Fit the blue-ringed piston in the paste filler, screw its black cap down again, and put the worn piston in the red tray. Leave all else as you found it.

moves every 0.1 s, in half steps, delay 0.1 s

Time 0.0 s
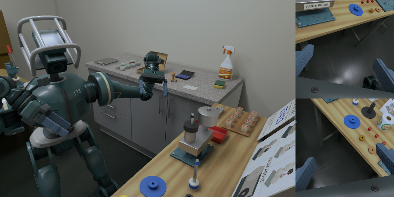C526 R440592383575566499531463412110e350607354 L510602472503559420403482483110e498636551

hold
R500496500 L500496500
R500488500e500488500 L500488500e500488500
R500478500e500476500 L500476500e500478500
R500466500e498466500 L500466500e498466500
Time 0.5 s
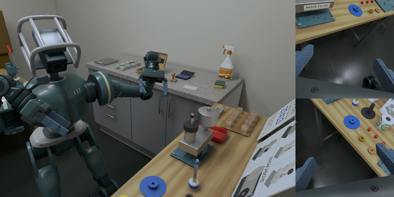C526 R440590383575566499531463412110e351604355 L510599472503559419403482483110e498633551

R500458500e500458500 L500458500e500458500
R500448500e504450501 L500448500e504448501
R500450500e504452501 L500450500e504450501
R500456500e502456500 L500456500e502456500
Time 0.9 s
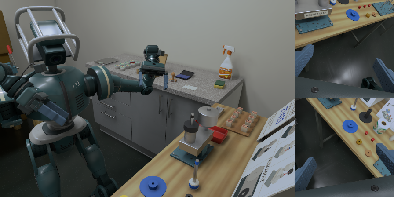C526 R440581383575566499531463412110e351597355 L510590472503559420403482483110e498625551

R500462500e500462500 L500462500e500462500
R500464500e500464500 L500464500e500464500
R500464500e500464500 L500464500e500464500
R500464500e500464500 L500464500e500464500
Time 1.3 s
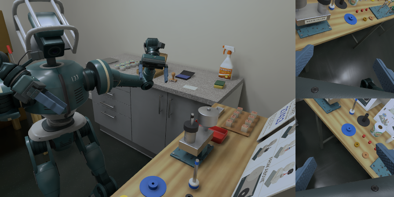C526 R440572383575566499531463412110e351586355 L510581472503559420403482483110e499615551

R500462500e500462500 L500462500e500464500
R500464500e500462500 L500464500e498464500
R500460500e500460500 L500460500e498460500
R500456500e500456500 L500456500e500456500
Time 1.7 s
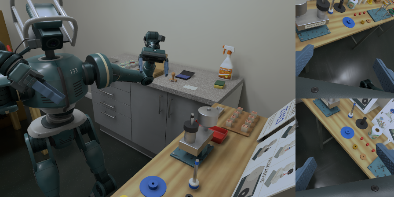C526 R440565383575566499531463412110e351580355 L510574472503559420403482483110e499609551

R500454500e500456500 L500454500e500456500
R500456500e500456500 L500456500e500456500
R500458500e500456500 L500458500e500458500
R500460500e500458500 L500460500e500460500
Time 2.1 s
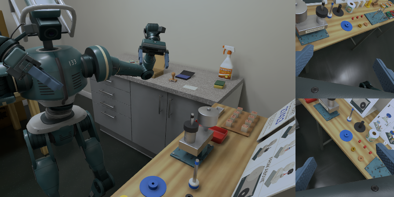C526 R440554383575566499531463412110e351569355 L510564472503559420403482483110e499597551

R500458500e500458500 L500460500e500460500
R500460500e500460500 L500460500e500460500
R500466502e498464500 L500466500e498464500
R500476500e496470499 L500476500e494474499
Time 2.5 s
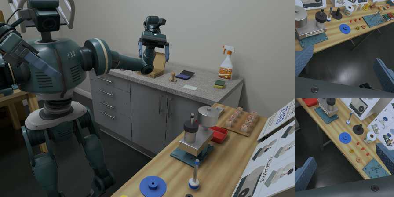C526 R440546383575566499531463412110e351562355 L510556472503559420403482483110e499591551

R500488500 L500488500
hold
hold
hold
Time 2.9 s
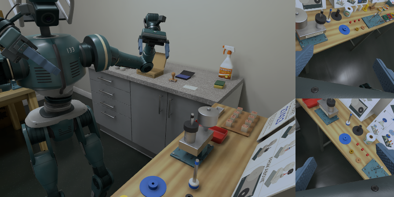C526 R440544383575566499531463412110e350559355 L510554472503559420403481483110e498588551

hold
hold
B502502502
B508507506
B515514511
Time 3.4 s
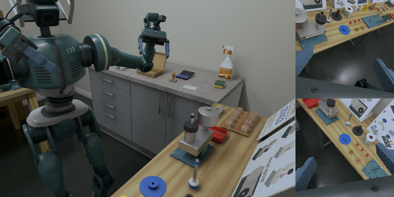C526 R440544383575566500532463412110e351558354 L510554472504559420403482482110e498588551

B521521516
B527526520
B532531524
B535534527
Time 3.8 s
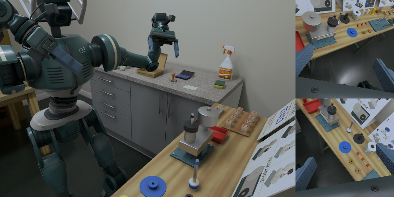C526 R462544384575566504537463414110e375558350 L526554477508559420405482477110e510587556

B537536529
B537537529
B536536528
B534533526
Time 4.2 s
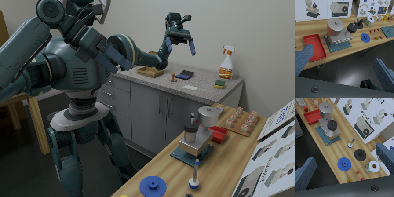C526 R488544388575566510543463417110e400558348 L545554486514559421407482469110e521587562

B531530524
B526525520
B520519516
B514513511
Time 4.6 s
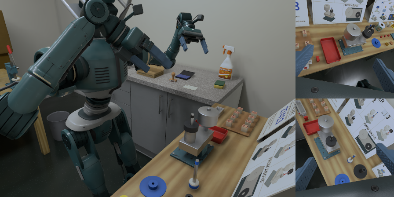C526 R511544393574566515548464420110e427558347 L562554494519559422409481463110e533587569

B506507505
hold
hold
hold
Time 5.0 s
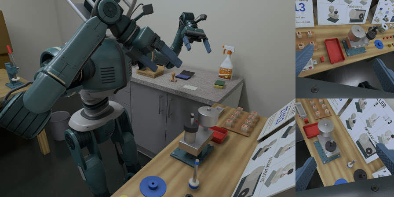C526 R516544394574566516549463421110e435558347 L565554496520559422409481462110e536587571

hold
hold
hold
hold
hold
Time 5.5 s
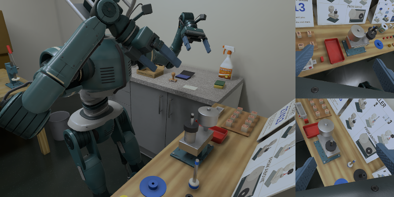C526 R515544394574566516549463421110e434558347 L564554496520559422409482462110e536587571

R510516504500508510496
R519532509502516523490
R530550517503522535500
R535562522503528545493
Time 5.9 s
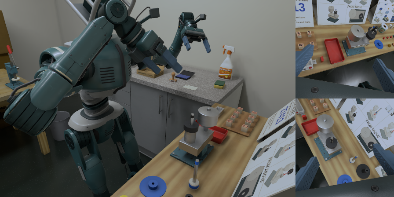C526 R519550396564576510546472416100e442556349 L564554496520559422409482462110e536587571

R539570522504532549500
R539570524504534551493e575456538
R539568524502534551500e562442540
R539568524502534549494e565444549
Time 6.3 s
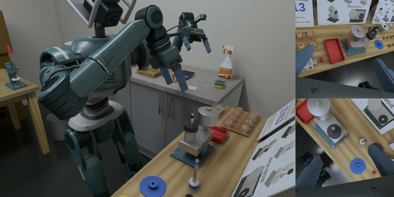C526 R527565401534594501532489406086e458547357 L565554496521559422409482462110e536587571

R542574529505530547500e568458555
R546578530504528541500e575486561
R550578530503520531500e570512556
R548574528501512518500
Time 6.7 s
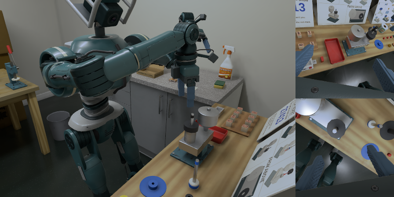C526 R536579406506600499515499401080e469542366 L565554496521559422409482462110e536587571

R539558522501506508500
R528540517500502502497
R515520508500500498497
hold
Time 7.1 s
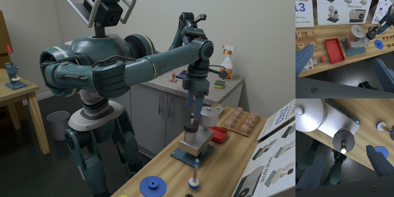C526 R543590411499600500512500401077e479547374 L565554496520559422409482462110e536587571

hold
hold
hold
hold
R500522500
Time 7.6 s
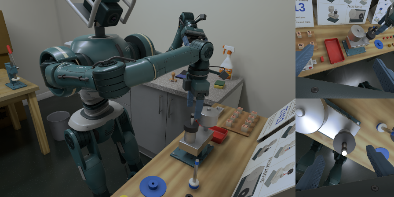C526 R543590411500600500512500401077e479547374 L565554496520559422409482462110e536587571

R498546502500500500495
R498564502
R500564502502500500494
R500556500
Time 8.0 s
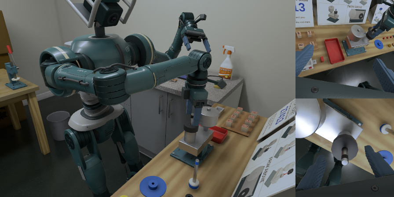C526 R543600411500600500512500401067e479551373 L565554496520559422409482462110e536587571

R500542500
R500524500
R500512500500500500460
R500504500498500498460
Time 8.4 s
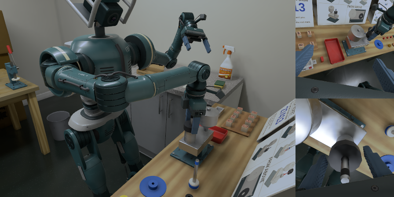C526 R543608411500600501511501401062e479556372 L565554496520559422409482462110e536587571

R500500500498500498460
R500500502500500500490
R500500502500500500490
R500500502500500500490
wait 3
R500500502500452500500
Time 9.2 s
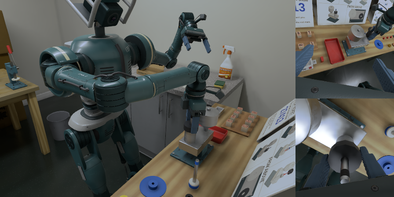C526 R543608411500600501511501401055e479556372 L565554496520559422409482462110e536587571

R500500502500404500500
R500500502500380500500
R500500500500380500500
R500500500500382500500
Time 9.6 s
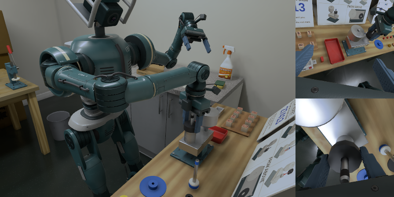C526 R543608411500600500569500428055e479557372 L565554496520559422409482462110e536587571

R500500500500382500500
R500500500502380500500
R500500500502380500500
R500500500500380500500
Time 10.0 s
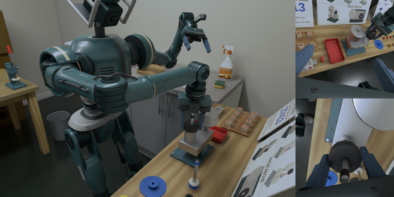C526 R543608411500600501600500506055e479557372 L564554496520559422409482462110e536587571

R500500500500382500500
R500500500502382500500
R500500500500382500500
R500500500500382500500
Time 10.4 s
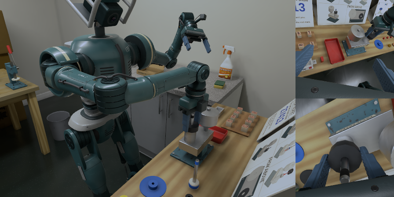C526 R543608411500600501561499579055e479557372 L564554496520559422409482462110e536587571

R500500500502382500500
R502500500502382500500
R502500502502390500512
R502500502502428500500
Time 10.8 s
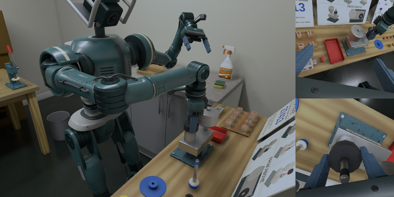C526 R543608411500600500481500598055e479558372 L564554496520559422409482462110e536587571

R500500502500472500500
R500500500500494500500
hold
R500500498
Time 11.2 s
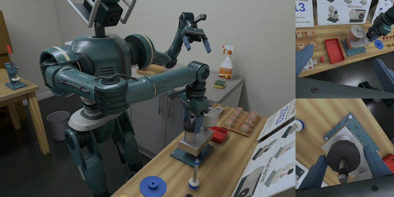C526 R543608411500600500459500591067e479558372 L565554496520559422409482462110e536587571

hold
hold
hold
R500500500500550500500
R500500500500600500500
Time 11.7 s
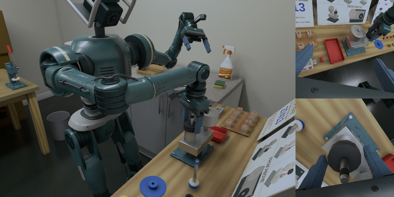C526 R543608411500600501462499592067e479558372 L565554496520559422409482462110e536587571

R500500500500624500500
R500500500500624500500
R500500500500624500500
R500500500500624502500
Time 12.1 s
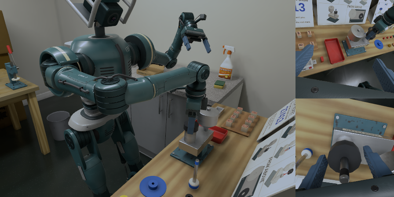C526 R543608411500600501536499593067e479558372 L565554496520559422409482462110e536587571

R500500500500626502500
R500500500498624500500
R500500500498622500500
R500500500500622500500
